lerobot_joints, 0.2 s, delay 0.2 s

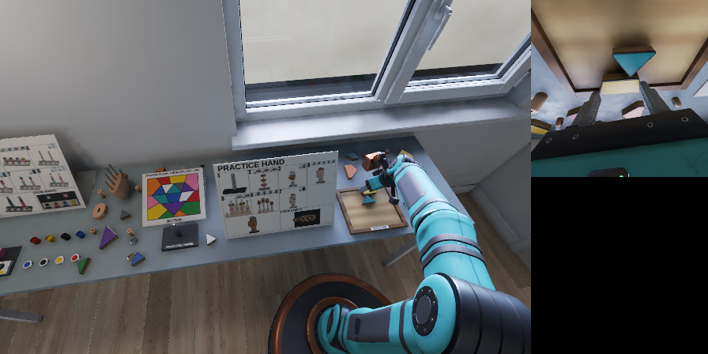R joints 47 -8 129 17 45 -51, 441 -344 36, 32 -4 -95, 12 99 0, 69. Camera 140 298 898, 51 -26 -82, -45 -89 1
{"j1.pos": 47.4, "j2.pos": -8.1, "j3.pos": 129.3, "j4.pos": 17.2, "j5.pos": 45.5, "j6.pos": -51.1, "grip.pos": 63}

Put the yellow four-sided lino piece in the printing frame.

{"j1.pos": 47.4, "j2.pos": -7.8, "j3.pos": 129.6, "j4.pos": 17.3, "j5.pos": 44.9, "j6.pos": -51.3, "grip.pos": 61}
